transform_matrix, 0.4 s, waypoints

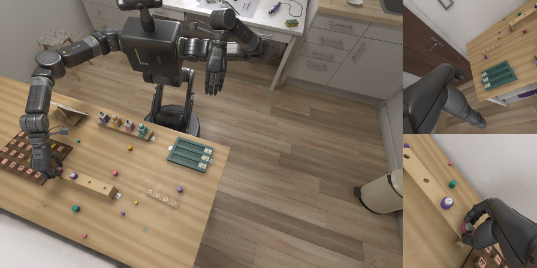R 735 -235 79, 0 0 -100, 98 18 0, 25, tips 15 27 124, 24 65 126, 6 67 125, -10 41 66, -21 39 60. L 349 352 335, 0 0 -100, -100 0 0, 96, tips 15 12 123, 21 -106 124, 4 -106 125, -13 -107 122, -28 -104 102. Base. Camera 973 409 901, -54 -7 -84, -17 98 2
right matrix: -0.180 0.984 -0.002 0.735 0.984 0.180 0.000 -0.235 0.000 -0.002 -1.000 0.079; gripper: 0.025; thumb: 0.015 0.027 0.124; index: 0.024 0.065 0.126; middle: 0.006 0.067 0.125; ring: -0.010 0.041 0.066; little: -0.021 0.039 0.060
left matrix: 0.000 -1.000 0.001 0.349 -1.000 0.000 -0.001 0.352 0.001 -0.001 -1.000 0.335; gripper: 0.096; thumb: 0.015 0.012 0.123; index: 0.021 -0.106 0.124; middle: 0.004 -0.106 0.125; ring: -0.013 -0.107 0.122; little: -0.028 -0.104 0.102
base: 0.000 0.000 0.000

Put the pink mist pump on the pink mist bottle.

right matrix: -0.180 0.984 -0.002 0.735 0.984 0.180 0.000 -0.235 0.001 -0.002 -1.000 0.091; gripper: 0.007; thumb: 0.015 0.026 0.125; index: 0.023 0.063 0.126; middle: 0.006 0.058 0.126
left matrix: 0.000 -1.000 0.001 0.349 -1.000 0.000 -0.003 0.352 0.003 -0.001 -1.000 0.335
